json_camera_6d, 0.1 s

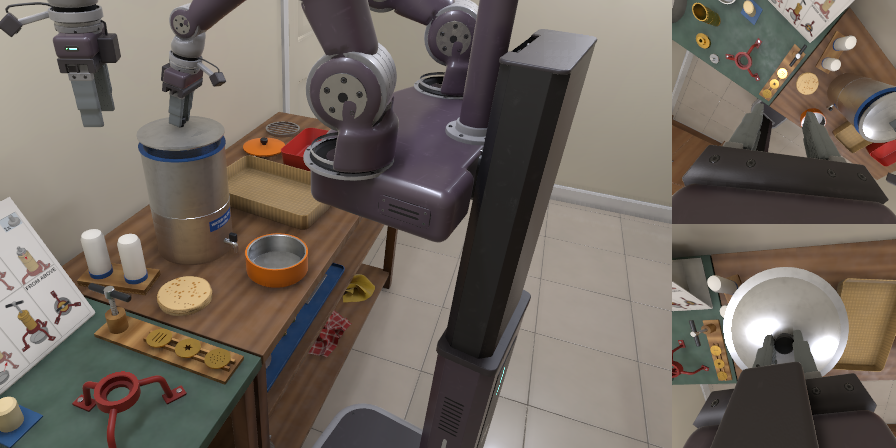R -363 -248 1208, -27 77 57, 25 -52 82, 27. L -370 -176 812, -3 84 55, -11 -55 83, 56. Base. Camera 1579, 3 -84 -54
{"right": {"position": [-0.363, -0.248, 1.208], "rotation": [-0.930, -0.362, 0.056, 0.251, -0.518, 0.818], "gripper": 0.027}, "left": {"position": [-0.370, -0.176, 0.812], "rotation": [-0.994, 0.031, -0.108, -0.108, -0.547, 0.830], "gripper": 0.056}, "base": [0.000, 0.000, 0.000]}

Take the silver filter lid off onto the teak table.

{"right": {"position": [-0.360, -0.249, 1.203], "rotation": [-0.933, -0.357, 0.049, 0.242, -0.520, 0.819], "gripper": 0.021}, "left": {"position": [-0.370, -0.176, 0.812], "rotation": [-0.994, 0.031, -0.108, -0.108, -0.547, 0.830], "gripper": 0.056}, "base": [0.000, 0.000, 0.000]}
